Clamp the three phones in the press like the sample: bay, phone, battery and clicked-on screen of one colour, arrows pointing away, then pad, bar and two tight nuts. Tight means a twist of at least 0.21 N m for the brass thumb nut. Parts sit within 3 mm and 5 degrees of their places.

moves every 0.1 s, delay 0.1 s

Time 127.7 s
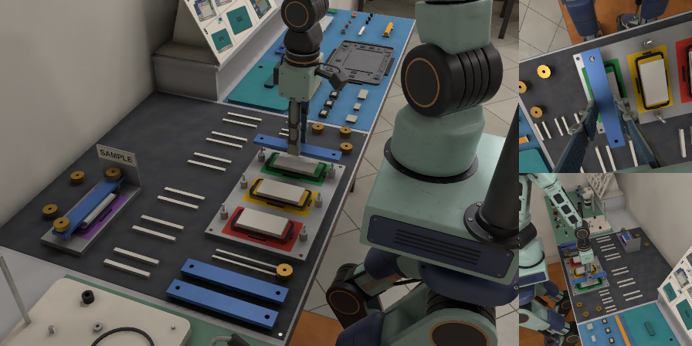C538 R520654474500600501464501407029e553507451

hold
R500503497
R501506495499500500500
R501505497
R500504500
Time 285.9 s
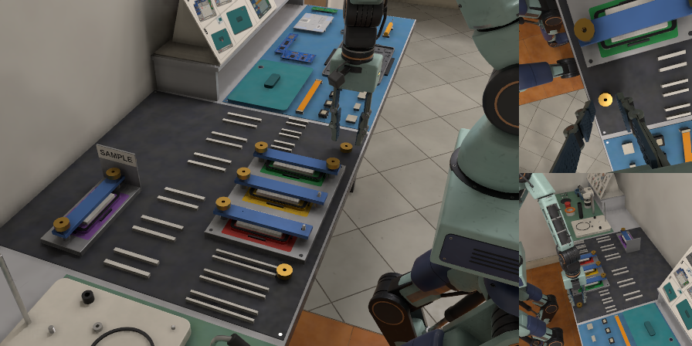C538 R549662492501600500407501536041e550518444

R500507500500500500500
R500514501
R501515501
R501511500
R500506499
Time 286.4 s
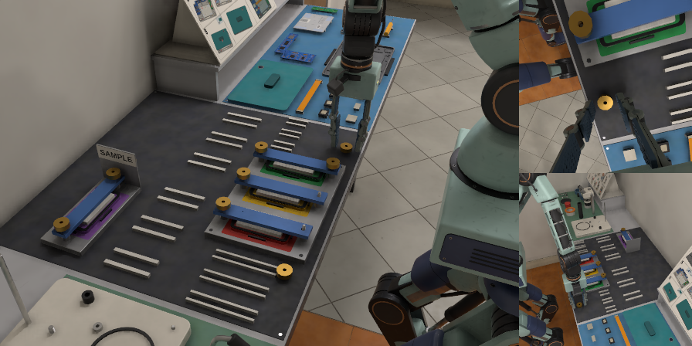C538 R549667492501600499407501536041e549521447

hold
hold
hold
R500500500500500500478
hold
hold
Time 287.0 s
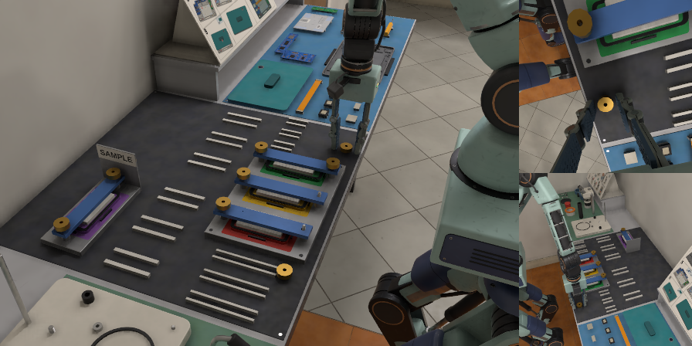C538 R549668492501600500407501536034e549522449

hold
hold
hold
hold
R500500500500500500490
hold
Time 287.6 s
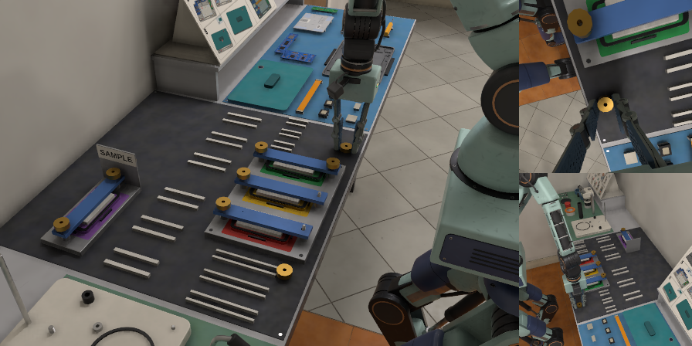C538 R549668492501600500407501536027e549522449

hold
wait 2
R500489499500493500500
R498479496500482500500
R495477489500466500500
R493482483500452500500
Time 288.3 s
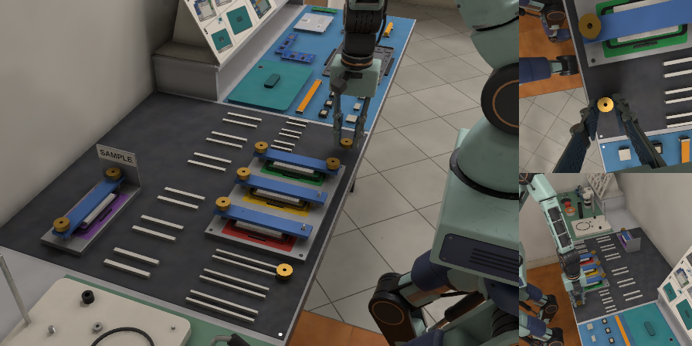C538 R549662491500600500402500518027e553516444

R491485480500445500500
R491487478500443500500
R491488477499443500500
R490489477499443500500
R490490476500443500500
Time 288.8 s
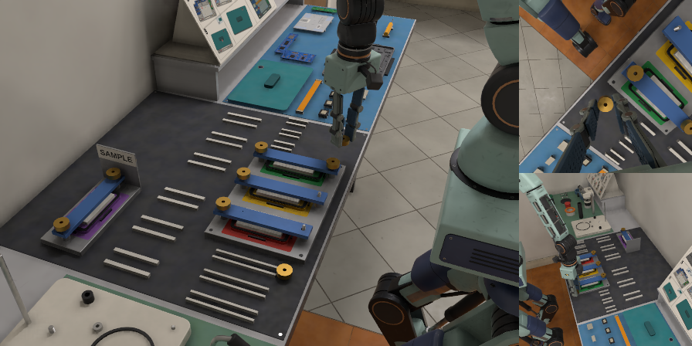C538 R545655480500600500427500432027e563510438

R490490476500444500500
R490490476500445500500
R490490477499444500500
R491491477499444500500
R491492476500443500500
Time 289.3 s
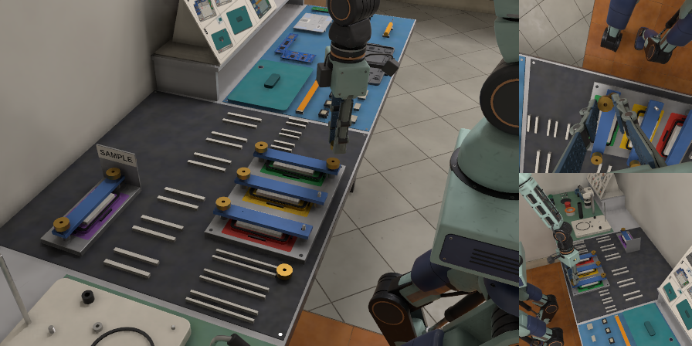C538 R539650468500600500524500403027e571506433

R490492475500443500500
R490493475499444500500
R490495475499444500500
R490497475499444501500
R490500476500445501500
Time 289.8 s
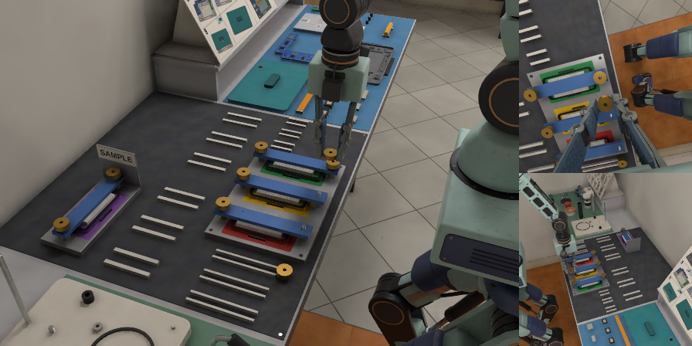C538 R534646453501600500599499486027e577504427

R490504477500444500500
R492511479499444500500
R494517483499445500500
R497518491499456501500e484506510
R499514496500468501500e488505510
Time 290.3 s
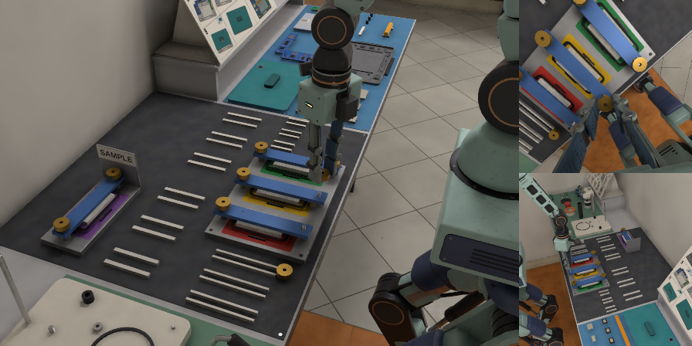C538 R529651442501600500564499577027e571506430

R499507499500483501500
hold
R500500500
hold
hold
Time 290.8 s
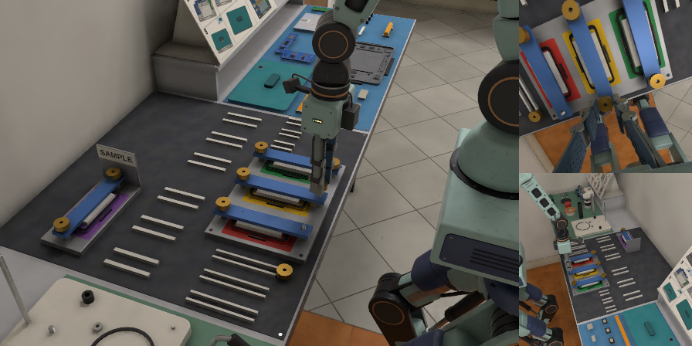C538 R529654442500600500545500589027e569506432

R500503502
R500505502501500499500
R500505501
R500504500e498502506
R500504501
R500504501
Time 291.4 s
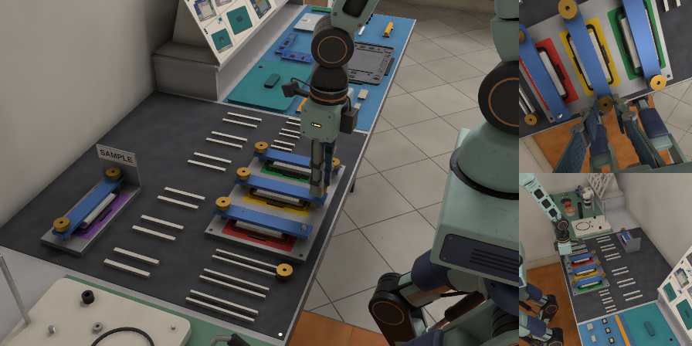C538 R529656443501600501545499589027e567508435

R500504500
R500504500
hold
hold
R500502500500524500500
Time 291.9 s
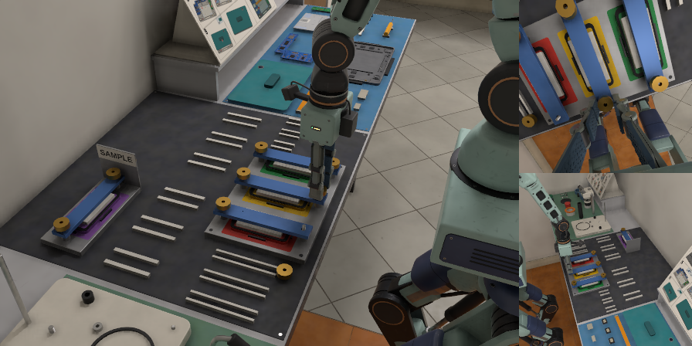C538 R529658443501600501545499589027e566508436

R500502500500549500500
R500502500500559500500
R501502500500561500500
R501502500500560500500
R501502500500559500500
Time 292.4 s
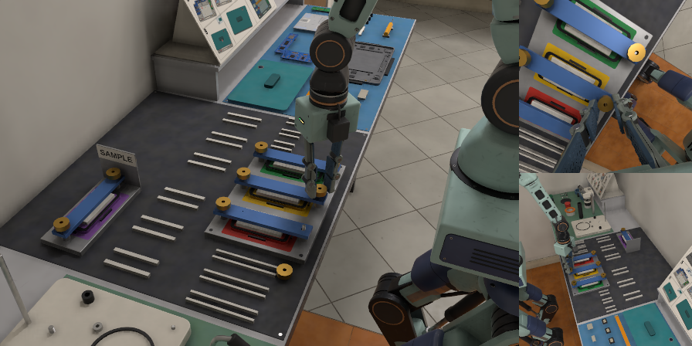C538 R529658443501600500598499520027e563508430

R501502500500561500500
R501502500500560500500
R501502500501560500500
R501502500501559500500
R501502500500561500500e492502485
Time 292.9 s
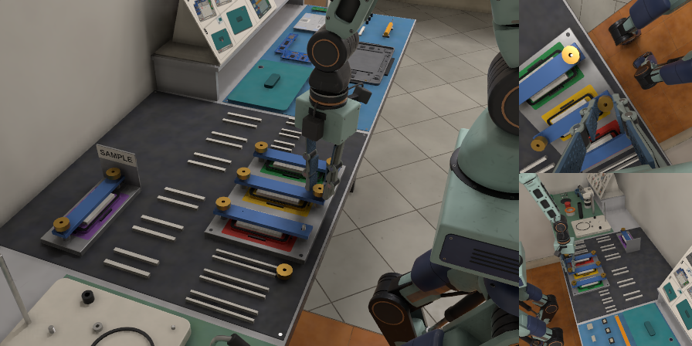C538 R529658443500600500570500428027e561508425

R501502500500560500500
R501502500500560500500
R501502500500560500500
R501502500500560500500
R501502500500560500500
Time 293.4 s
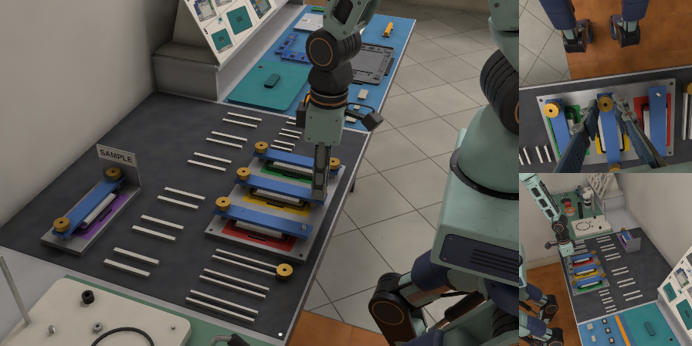C538 R529658442500600500465500406027e558509418

R501502500500559500500
R501502500500560500500
R501502500500559500500e490505481
R501502500500561500500
R501502500501560500500
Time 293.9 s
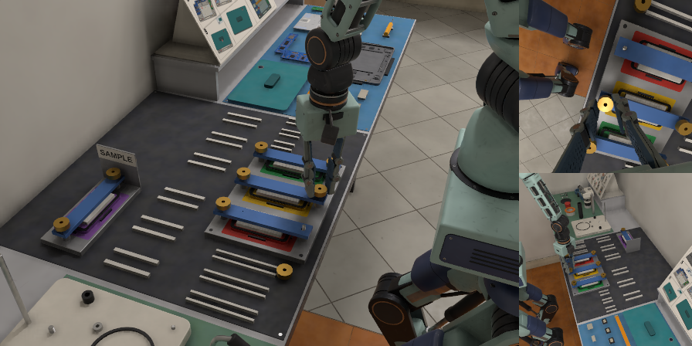C538 R529658442500600500401500489027e555510410

R501502500501559500500
R501502500501560500500
R501502500501560501500
R501502500501559501500
R501502500500559500500e486514473
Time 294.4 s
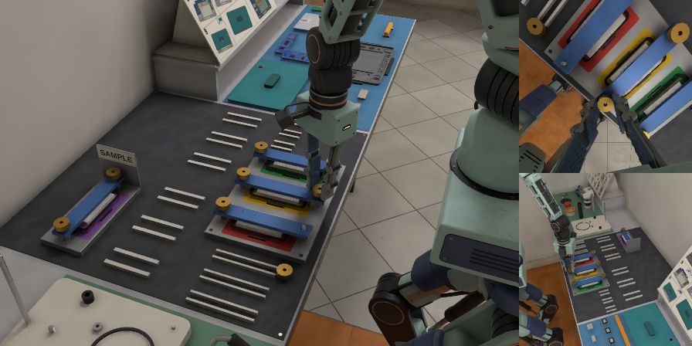C538 R529658442500600500456500590027e549515397

R500502500500561500500
R500501500501560500500
R500501500501560500500
R500501500500560500500
R500501500500560500500
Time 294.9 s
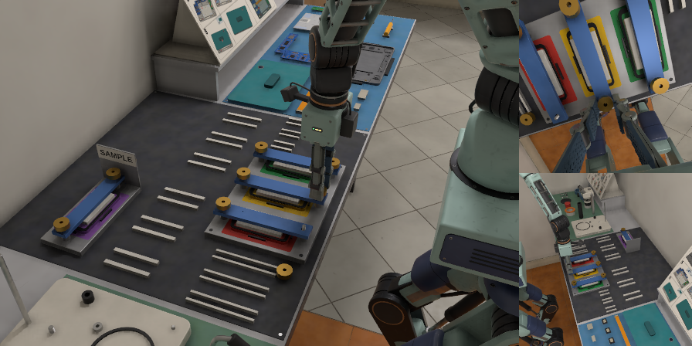C538 R529658442500600500561500579027e543524383

R500501500501555500500e489521476
R500501500501535500500
hold
R500501500500502500500
hold
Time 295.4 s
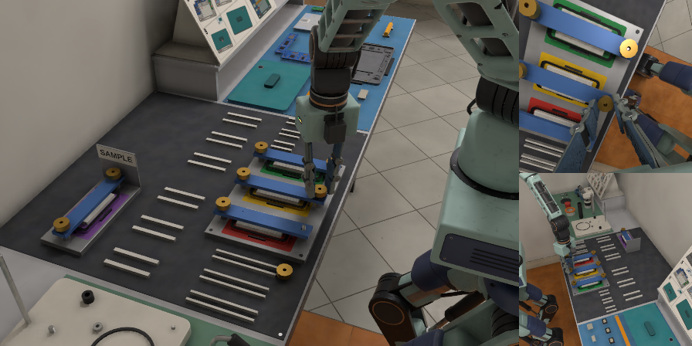C538 R529658442500600500596499526027e540529377

R500502500500499500515
R500501500500496500508
R500501500500489500500
R500500500500470500500
R501500500500452499500
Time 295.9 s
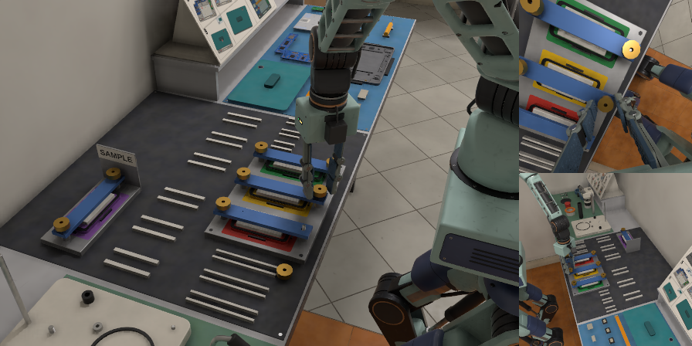C538 R529658442500600500592499539035e541527380

R500500500500444499500
R500500500500442500500
R500500500500443500500
R500499500500442499500
R500499500500441499500e510488521
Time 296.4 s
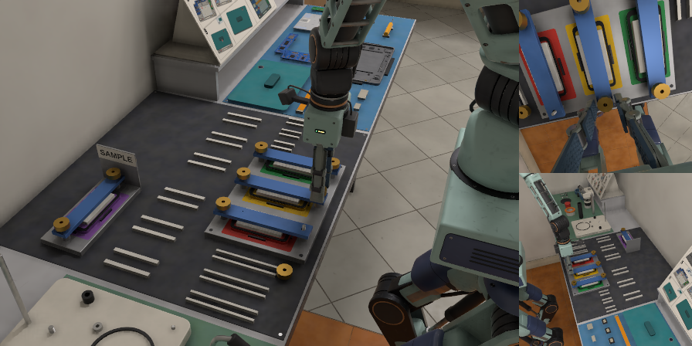C538 R529658442500600501512499599035e547518392

R500500500500441500500
R500500500499442500500
R500500500499443499500
R500500500500442499500
R500500500500443500500
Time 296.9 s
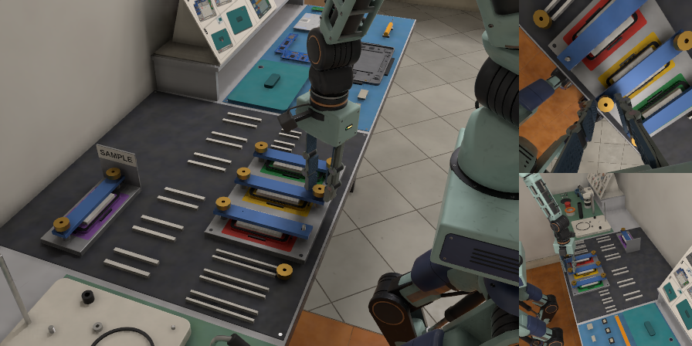C538 R529658442501600500423500564035e551513402

R500500500500442500500
R500500500500443499500
R500499500500442499500
R500499500499442500500e506497514
R500500500499442500500
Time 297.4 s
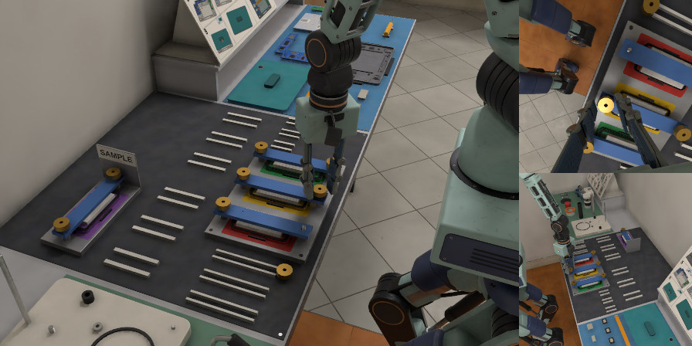C538 R529658442501600501408501461035e555510412

R500501500500442500500
R500500500500442500500
R500499500500443499500
R500500500500442499500
R500500500500443500500
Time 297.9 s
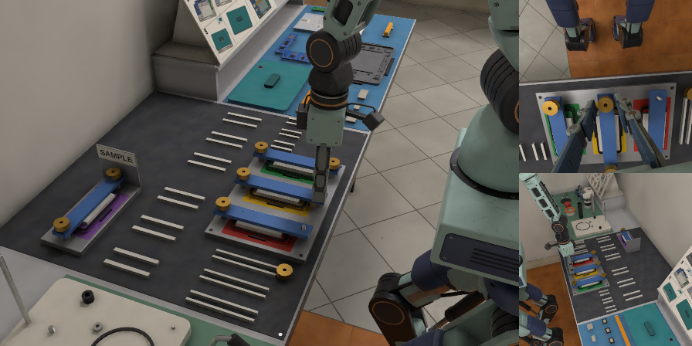C538 R529658442501600501505501400035e559508421

R500500500500444500500
R500500500500443500500
R500500500500443500500
R500500500500442500500
R500500500500442500500e504500509
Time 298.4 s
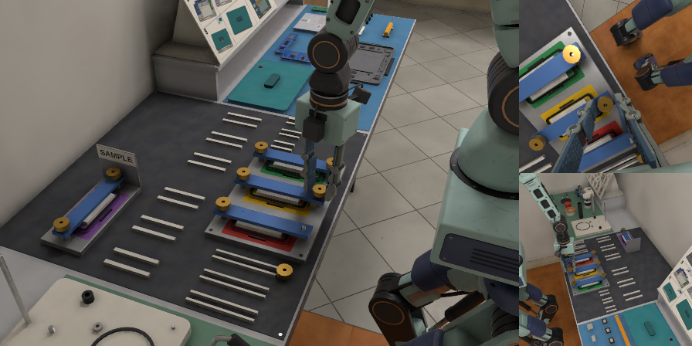C538 R529658443500600501585500447035e561508426

R500500500500442500500
R500500500500443499500
R501500500500446499500
R500500500500467500500
R500500500500488500500
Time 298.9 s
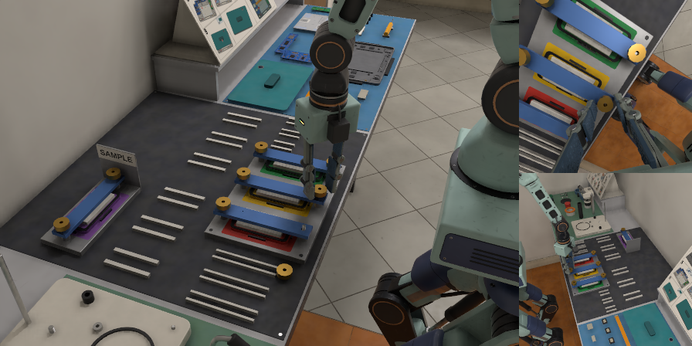C538 R529658443501600501587499549035e564508432

hold
hold
R500500500499504500483
R500500500500511500500
R500500500500530500500
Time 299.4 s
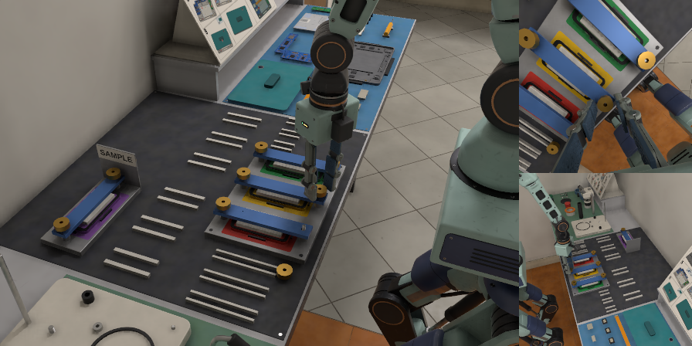C538 R529658443501600500582499557034e564508433

R501500500500548500500
R501500500500557500500
R501500500500559500500
R501500500500559500490
R501500500500558500500
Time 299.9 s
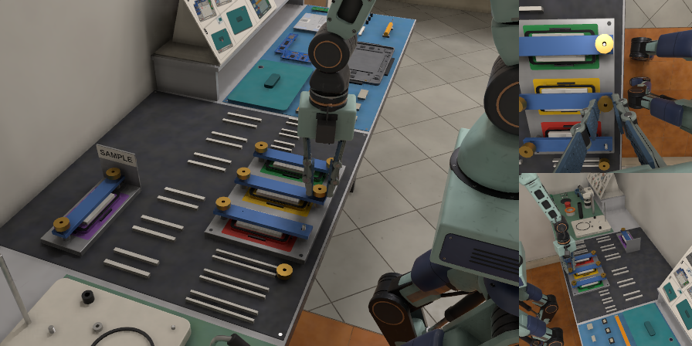C538 R529658443500600500597500477025e562508429

R501500500500558500500e494501484
R501500500500558500500
R501500500501557500500
R501500500501558500500
R501500500500559500500
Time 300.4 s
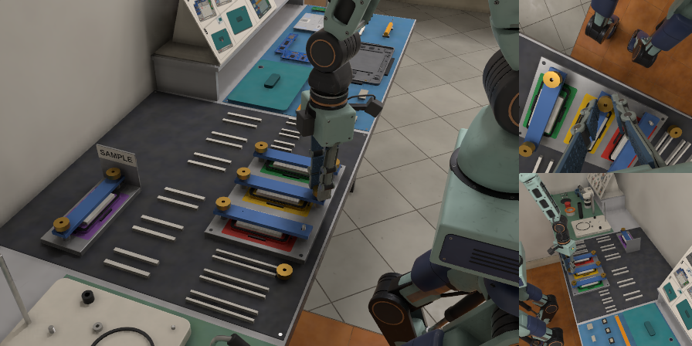C538 R529658442500600500513500401025e559509420

R501500500500558500500
R501500500500557500500
R501500500500558500500
R501500500500559500500
R501500500500558500500
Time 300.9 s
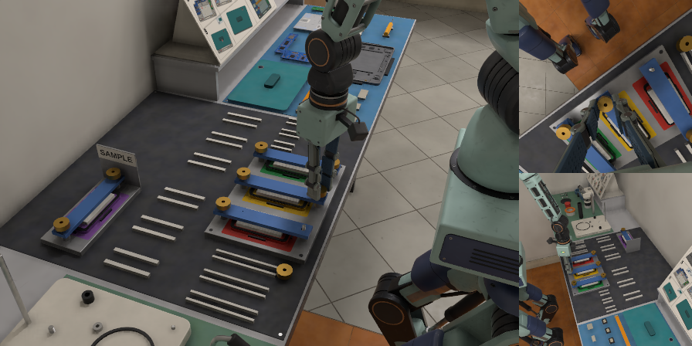C538 R529658442500600500418500443025e556510413

R501500500501557500500e492505481
R501500500501557500500
R501500500500557500500
R501500500500559500500
R501500500501557500500e490509476
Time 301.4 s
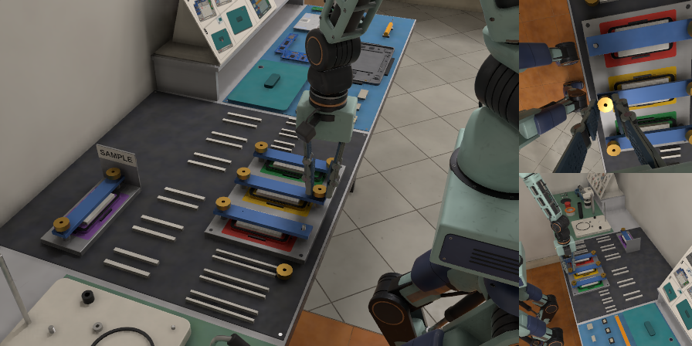C538 R529658442501600500407501537025e552512405

R501500500501557500500
R501500500501558500500
R501500500501558500500
R501500500501558500500e489515472
R501500500501558500500
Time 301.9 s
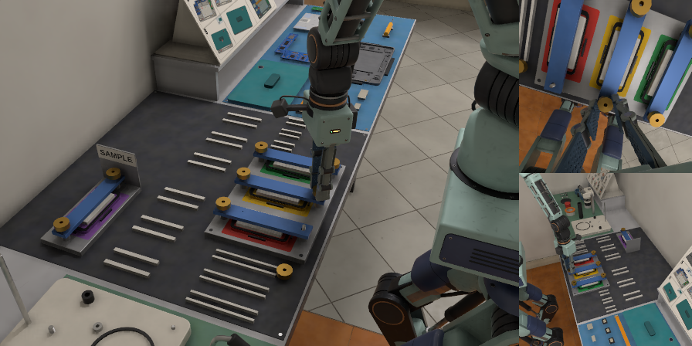C538 R529658442500600500500500600025e546519391

R501500500501559500500
R501500500501558500500
R501500500501557500500
R500500500501554500500e491520477
R500500500501533500500
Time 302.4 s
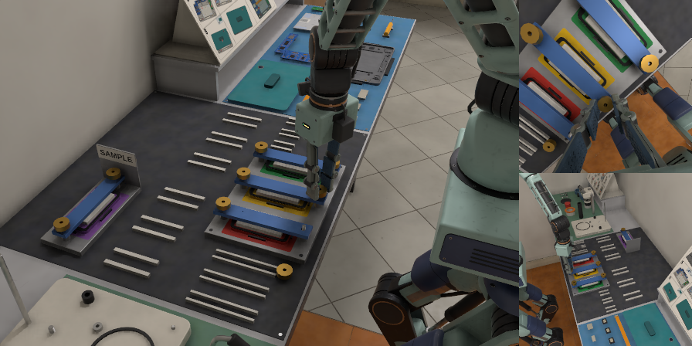C538 R529658442500600500584500554025e541526381

R500500500501511500500
hold
R500500500500500500500
hold
R500500500500499500515
R500500500500496500510
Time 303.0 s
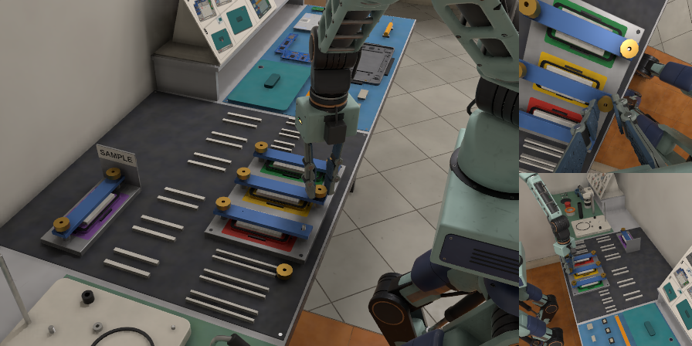C538 R529658442500600500596500528026e540530377

R501500500500489500500
R501500500500471500500
R500500500500452499500
R500500500500444499500
R500500500500443499500e509484520
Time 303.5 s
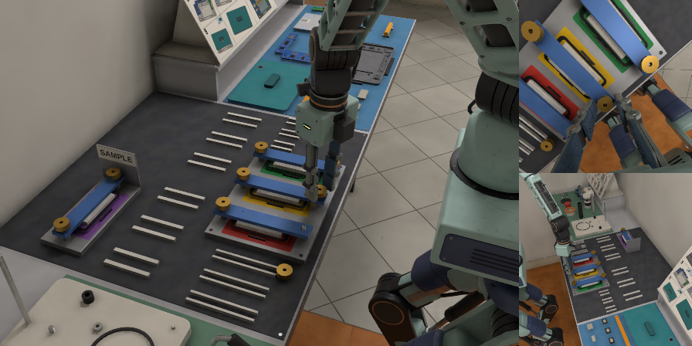C538 R529658442501600501561499579035e543523384

R500500500500441500500
R500500500500442500500
R500499500500442499500
R500499500500442499500
R500500500499442500500
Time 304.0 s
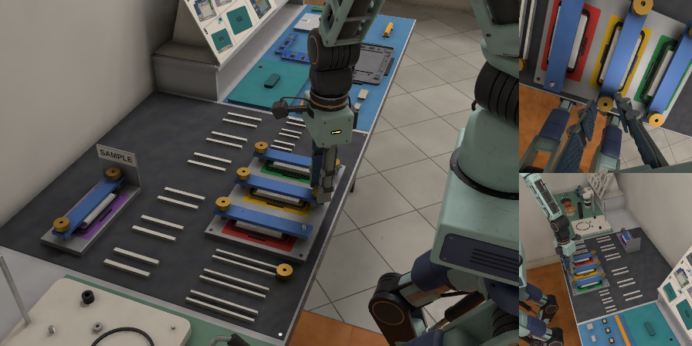C538 R529658442501600501456499590035e549515397

R500500500499443500500e508492520
R500500500500442499500
R500500500500443499500
R500500500500442500500
R500499500500441500500
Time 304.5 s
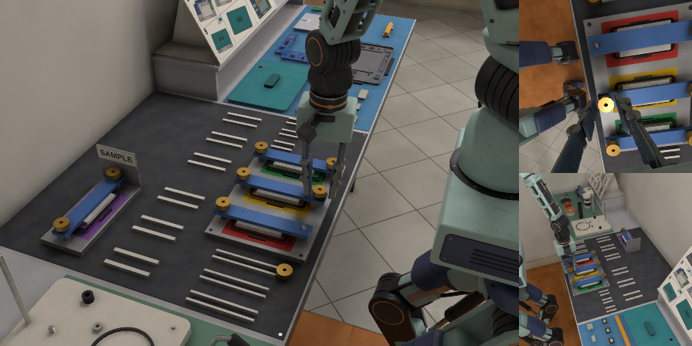C538 R529658442501600501401501514035e552512405

R500499500500441499500
R500500500500442499500
R500500500499442500500
R501500500499442500500
R500500500500442500500
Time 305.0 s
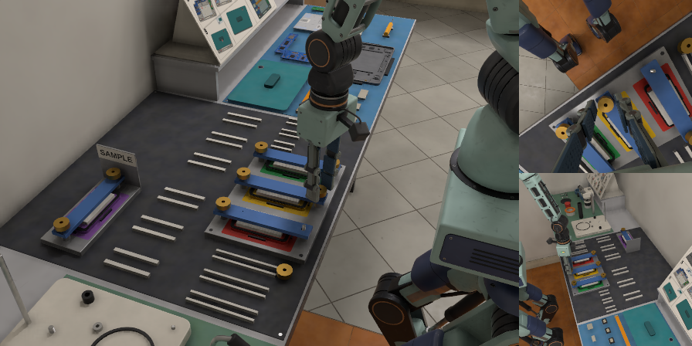C538 R529658442500600500443500418035e557509415

R500500500500443499500
R500500500500442499500
R500500500500442500500
R500500500500442500500e504499509
R500500500500442500500
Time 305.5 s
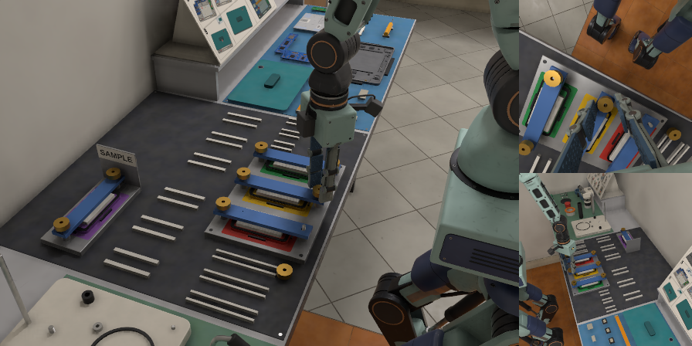C538 R529658443500600501556500417035e560508424

R500500500500442500500
R500500500500442500500
R500500500500442500500
R500500500500442500500
R500500500500441499500
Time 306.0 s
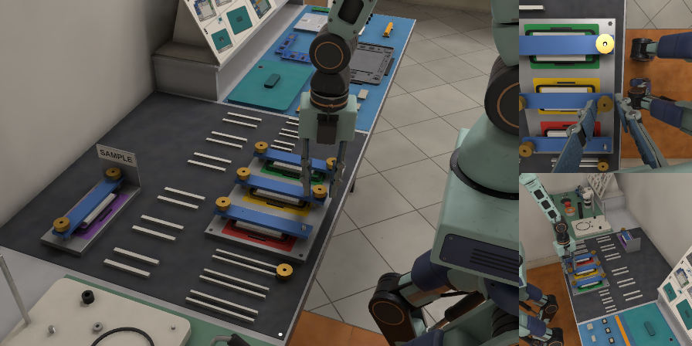C538 R529658443500600501599500511035e563508430

R500500500500445499500
R500500500500466500500
Re501500500
hold
R499500500500500500500
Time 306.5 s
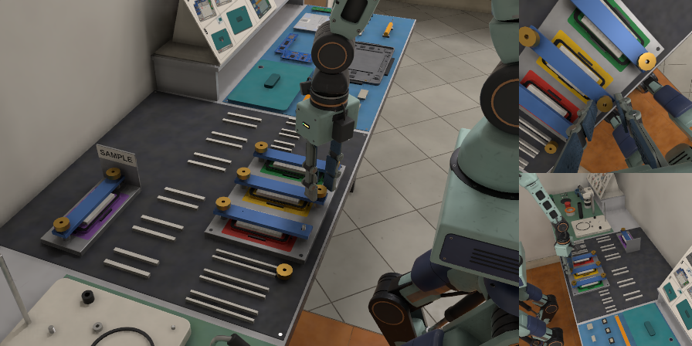C538 R529658443501600501580499560035e564508433

R500500500
R500500500500501500483
R500500500500504500500
R500500500500511500500
R500500500500530500500
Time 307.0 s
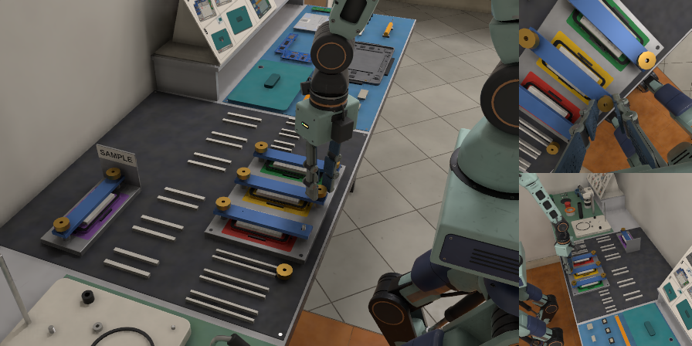C538 R529658443501600501584499554027e564508432

R500500500500548500500
R500500500500556500500
R501500500500557500500
R501500500500557500500
R501500500500558500500
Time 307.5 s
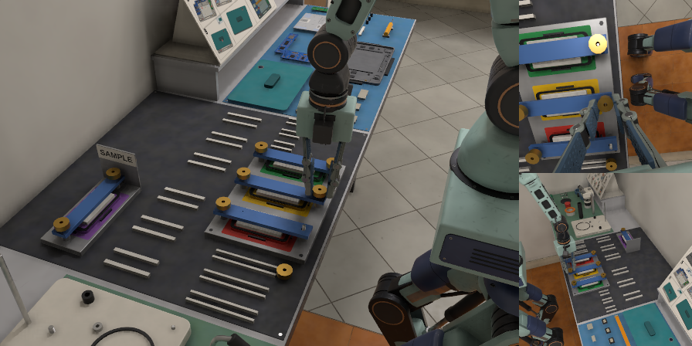C538 R529658443501600500595499468027e562508428

R501500500500558500500e494500485
R501500500501558500500
R501500500501558500500
R501500500501557500500
R501500500500559500500
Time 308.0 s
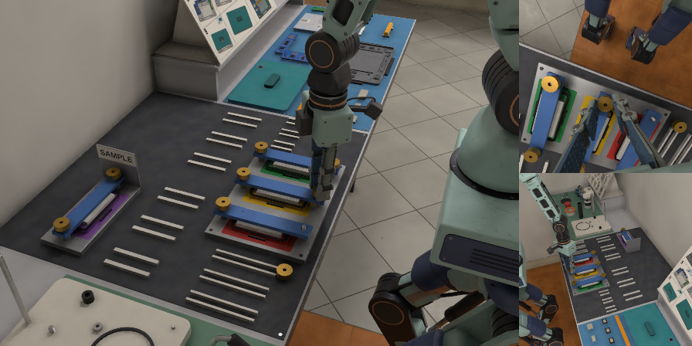C538 R529658442501600500504500400027e558509420

R501500500500558500500
R501500500501558500500
R501500500501557500500
R501500500500558500500
R501500500500558500500
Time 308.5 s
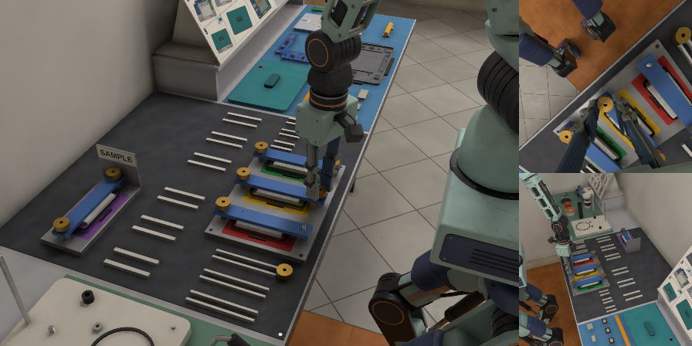C538 R529658442500600500419500442027e556510414

R501500500500557500500e491505480
R501500500501558500500
R501500500501559500500
R501500500500558500500
R501500500500557500500
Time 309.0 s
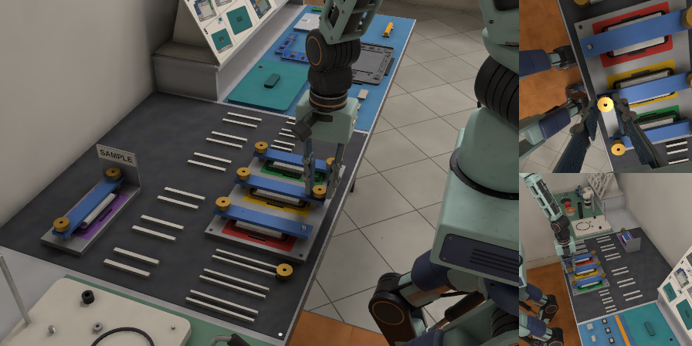C538 R529658442501600500411500546027e552512404

R501500500501557500500
R500500500501557500500
R500500500501557500500
R500500500501558500500e489515472
R500500500501559500500
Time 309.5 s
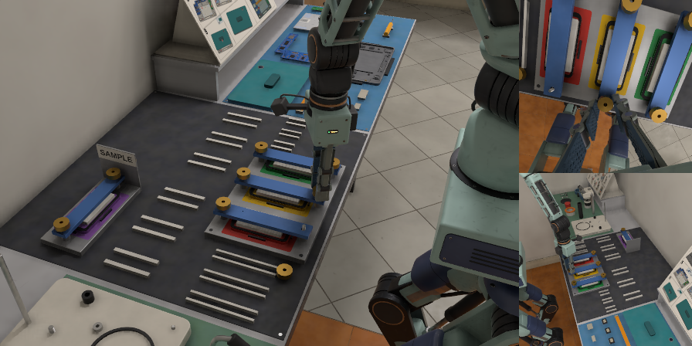C538 R529658442501600500509500600027e545519391

R500500500501559500500
R500501500501557500500
R500501500501558500500e490520475
R500501500501553500500
R500500500501534500500
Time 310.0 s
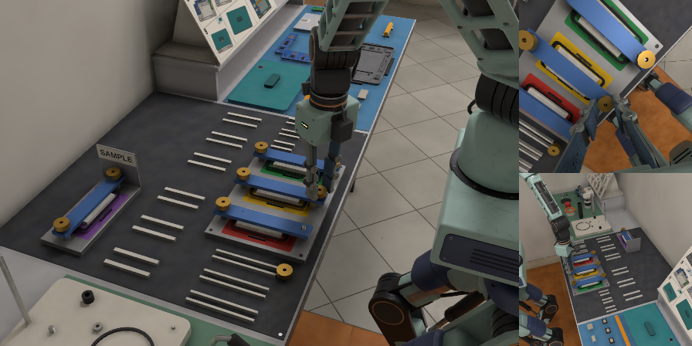C538 R529658442500600500588500547027e541527381

R500500500501512500500
hold
hold
R500500500500496500515
R500500500500489500508
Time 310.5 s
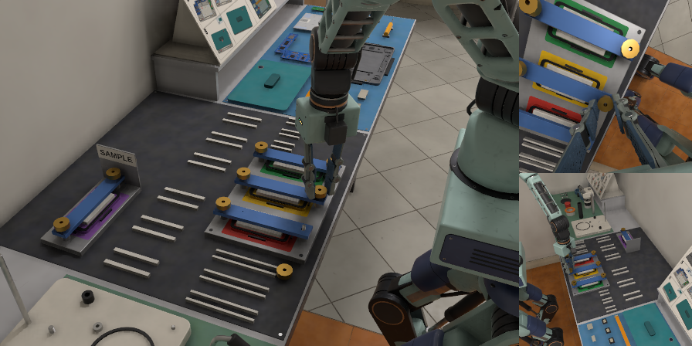C538 R529658442500600501596500529027e540530377

R500500500500470499500
R501500500500451499500e506487515
R500500500500443500500
R500500500500442500500
R501500500500443499500
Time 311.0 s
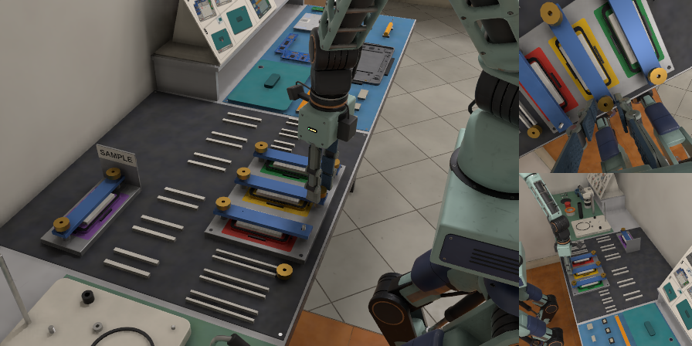C538 R529658442500600500549500587035e543524384

R500500500500442499500
R500500500500441499500
R500499500500441500500
R500499500500441500500
R500500501500443499500
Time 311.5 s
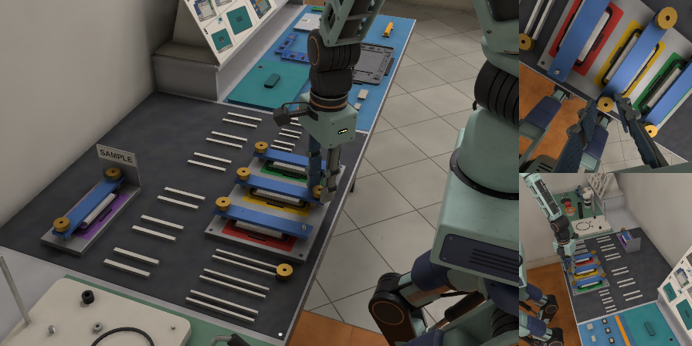C538 R529658442500600501436499577035e550514399

R500500500500443499500
R500500500499442499500e507494518
R501500500499443499500
R500500500500441500500
R500500500500442500500
